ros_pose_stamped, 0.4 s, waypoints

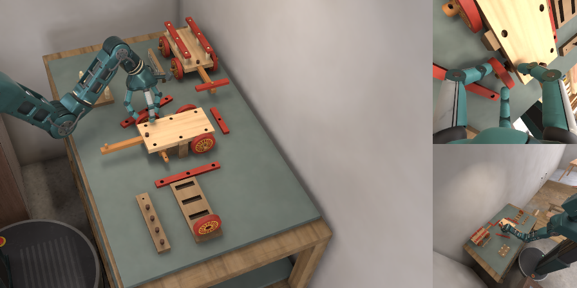R 518 82 893, 2 -45 -89, -85 -48 22, 54, tips 0 -35 152, 31 18 153, -31 18 152. Base. Camera 235 -985 2040, 29 58 -76, 92 -37 7
pose: {position: {x: 0.5175, y: 0.0816, z: 0.8927}, orientation: {x: 0.852, y: -0.469, z: 0.121, w: 0.197}}
gripper: {position: 0.0543}
thumb: {thumb_x: 0.0000, thumb_y: -0.0352, thumb_z: 0.1525}
index: {index_x: 0.0305, index_y: 0.0176, index_z: 0.1525}
middle: {middle_x: -0.0310, middle_y: 0.0179, middle_z: 0.1524}
base: {forward: 0.0000, left: 0.0000, turn_left: 0.000}

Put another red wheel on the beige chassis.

pose: {position: {x: 0.5181, y: 0.0660, z: 0.8931}, orientation: {x: 0.853, y: -0.469, z: 0.121, w: 0.196}}
thumb: {thumb_x: 0.0000, thumb_y: -0.0350, thumb_z: 0.1524}
index: {index_x: 0.0306, index_y: 0.0173, index_z: 0.1526}
middle: {middle_x: -0.0312, middle_y: 0.0176, middle_z: 0.1523}
base: {forward: -0.0002, left: 0.0000, turn_left: 0.000}
